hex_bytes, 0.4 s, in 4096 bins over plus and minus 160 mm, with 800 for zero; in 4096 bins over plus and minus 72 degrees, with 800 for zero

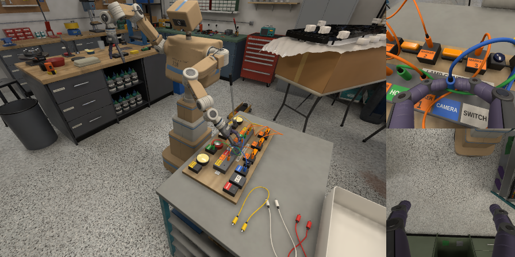R -511 327 1211, -1 100 -2, 80 0 -60, 126, tips 0 -74 146, 0 74 147. L 268 650 725, 74 63 -26, -34 1 -94, 8, tips 0 13 130, 0 -11 132. Base. Camera 1551, 0 60 80, 100 0 0

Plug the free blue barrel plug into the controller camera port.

7FB80680180080080000080080080080080080081E8047F3800800800FFF8007F37F38008137E6800800800
